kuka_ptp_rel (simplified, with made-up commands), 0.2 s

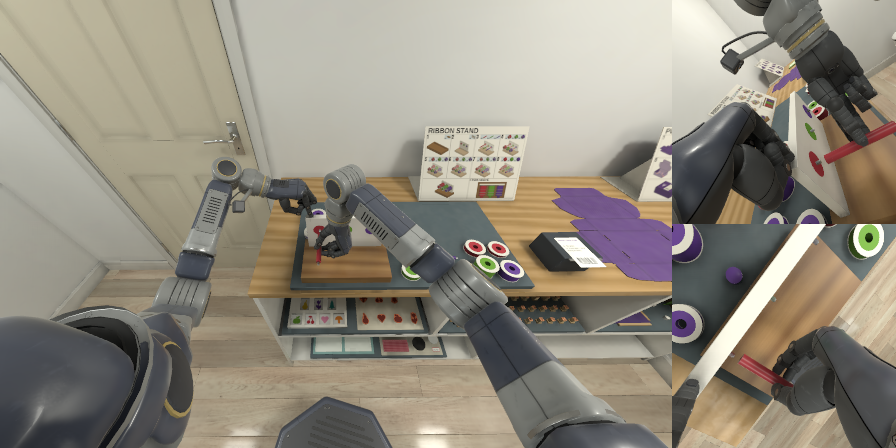R joints -15 69 -52 56 55 -101 135, 485 161 131, -18 67 -72, 18 -70 -69, 8, tips 15 38 124, 24 61 125, 6 61 124, -10 43 56, -22 42 51. L joints 44 52 -36 70 91 -89 -65, 557 214 185, 16 -41 -90, -30 85 -44, 0, tips 21 -44 80, 17 -49 125, 6 -44 74, -10 -40 66, -22 -39 60. Torso joints 585. Base. Head 14 45. Camera 109 21 629, 68 17 -71, 25 -97 0

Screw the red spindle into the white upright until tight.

R: PTP_REL {A1 -0.13, A2 0.11, A3 0.06, A4 -0.61, A5 -0.06, A6 0.24, A7 -0.37}
R: GRIP(0.0)
